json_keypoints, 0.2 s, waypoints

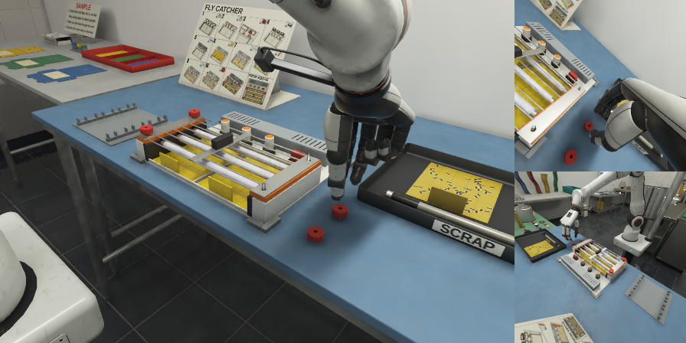R 551 -262 76, -1 0 -100, 99 17 -1, 40, tips 21 36 176, 34 97 178, 9 97 178, -14 57 93, -31 56 85. Base. Camera 77 -471 380, 66 55 -50, 65 -76 1
{"arm": {"points": [552.4, -262.3, 196.0, 521.1, -267.6, 76.4, 580.7, -257.3, 75.7], "thumb": [20.9, 35.6, 176.5], "index": [33.7, 97.3, 177.9], "middle": [9.2, 97.3, 178.2], "ring": [-13.6, 56.7, 93.5], "little": [-30.6, 55.8, 84.7]}, "base": [0.0, 0.0, 0.000]}

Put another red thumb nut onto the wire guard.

{"arm": {"points": [553.8, -262.1, 168.6, 522.4, -266.6, 48.9, 582.6, -256.7, 48.2], "thumb": [20.6, 36.0, 176.6], "index": [33.7, 97.1, 177.8], "middle": [9.2, 97.2, 178.2], "little": [-30.0, 55.8, 83.9]}, "base": [0.3, 0.8, 0.000]}
